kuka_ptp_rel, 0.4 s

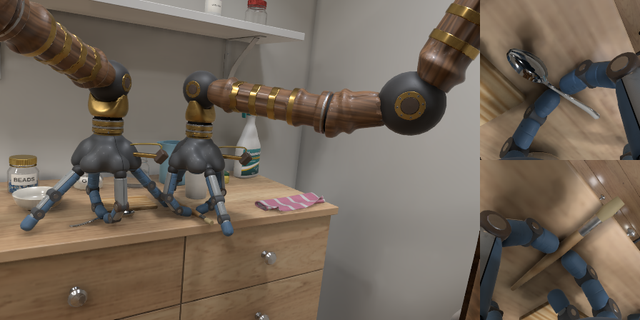R joints -21 19 -13 76 4 -94 -59, 602 58 0, 0 0 -100, -4 100 0, 12, tips 0 -16 163, 143 0 160, 0 16 163, -143 0 160. L joints 53 54 -109 87 53 -73 57, 623 249 2, 0 0 -100, -98 -19 0, 7, tips 0 13 163, 146 0 158, 0 -14 163, -146 0 157. Torso joints 547. Camera -154 444 295, 82 -54 -18, -54 -84 9

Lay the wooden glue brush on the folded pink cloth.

R: PTP_REL {A1 0.00, A2 0.03, A3 0.01, A4 -0.05, A5 0.01, A6 0.01, A7 -0.01}
R: GRIP(0.0)
R: SET_thumb({thumb_x 0.0, thumb_y 1.5, thumb_z -1.4})
R: SET_index({index_x -2.7, index_y 0.0, index_z 1.8})
R: SET_middle({middle_x 0.0, middle_y -3.0, middle_z -2.4})
R: SET_ring({ring_x 2.6, ring_y 0.0, ring_z 2.4})
L: PTP_REL {A1 -0.03, A2 -0.01, A3 0.02, A4 -0.05, A5 0.02, A6 0.00, A7 -0.03}
L: GRIP(0.0)
L: SET_thumb({thumb_x 0.0, thumb_y -1.9, thumb_z -1.5})
L: SET_index({index_x -0.7, index_y 0.0, index_z 0.9})
L: SET_middle({middle_x 0.0, middle_y 3.0, middle_z -2.7})
L: SET_ring({ring_x 3.1, ring_y 0.0, ring_z 2.6})
